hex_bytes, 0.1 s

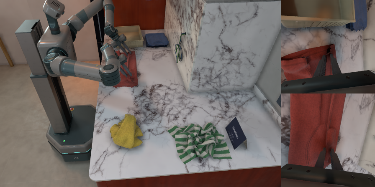R -92 926 1253, 53 85 4, 85 -53 6, 20. L -108 935 1587, 55 83 4, 83 -56 6, 20. Base. Camera 959, 0 66 75, 100 1 0

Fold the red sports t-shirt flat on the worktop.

7FE7D37DE8E480D807D767FA7DA7E28F27F77F7D86800800800
